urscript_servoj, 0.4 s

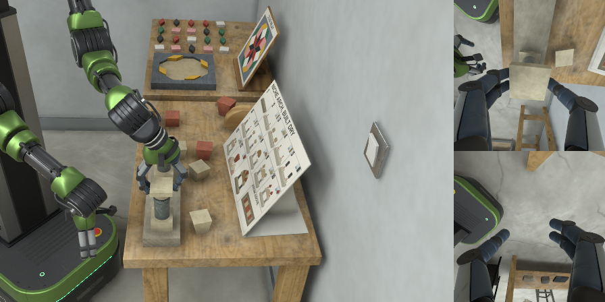R joints -4 23 49 18 -104 37, 517 -175 734, 0 -10 -99, 84 -54 6, 65, tips 0 -42 145, 12 40 146, -12 40 146. L joints -28 38 57 -37 -81 -111, 670 -25 936, -1 -1 -100, 77 64 -1, 53, tips 0 34 145, 12 -35 146, -12 -35 147. Torso joints 693. Base. Camera 1279 -694 1772, -42 66 -62, 82 57 7
servoj([-0.0641, 0.4007, 0.8550, 0.3131, -1.8204, 0.6537]) # right
rq_move(124) # right
set_thumb([0.000, -0.042, 0.145]) # right
set_index([0.012, 0.040, 0.146]) # right
set_middle([-0.012, 0.040, 0.146]) # right
servoj([-0.4958, 0.6715, 1.0014, -0.6398, -1.4121, -1.9347]) # left
rq_move(149) # left
set_thumb([0.000, 0.034, 0.145]) # left
set_index([0.012, -0.035, 0.146]) # left
set_middle([-0.012, -0.035, 0.147]) # left
set_torso([0.693])
set_base([0.000, 0.000, 0.0000])

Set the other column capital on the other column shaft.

servoj([-0.0641, 0.4014, 0.8537, 0.3132, -1.8200, 0.6536]) # right
rq_move(123) # right
set_index([0.012, 0.041, 0.146]) # right
set_middle([-0.012, 0.041, 0.146]) # right
servoj([-0.4951, 0.6730, 0.9808, -0.6416, -1.3963, -1.9239]) # left
rq_move(165) # left
set_thumb([0.000, 0.033, 0.145]) # left
set_index([0.012, -0.034, 0.146]) # left
set_middle([-0.012, -0.034, 0.147]) # left
set_base([0.000, 0.000, 0.0001])
